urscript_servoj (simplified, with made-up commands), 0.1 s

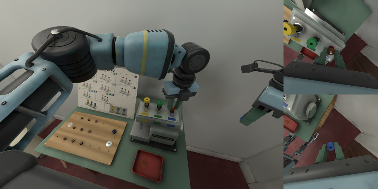R joints 125 55 -74 113 102 -108 -168, 448 -267 252, 1 0 -100, 75 -66 0, 25. L joints 137 2 -101 78 110 -85 96, 498 -51 197, 0 1 -100, 38 -92 -1, 25. Torso joints 386. Base. Head 13 41. Camera 203 20 505, 73 17 -66, 23 -97 0
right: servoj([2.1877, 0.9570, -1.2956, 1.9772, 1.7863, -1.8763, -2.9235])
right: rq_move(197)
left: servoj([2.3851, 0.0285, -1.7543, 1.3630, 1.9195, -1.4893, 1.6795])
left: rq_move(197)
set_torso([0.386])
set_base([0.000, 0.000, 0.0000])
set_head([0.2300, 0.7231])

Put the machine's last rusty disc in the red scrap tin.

right: rq_move(212)
left: servoj([2.3850, 0.0391, -1.7472, 1.3716, 1.9168, -1.4783, 1.6799])
left: rq_move(203)
set_base([0.000, 0.000, -0.0004])
set_head([0.2279, 0.7226])
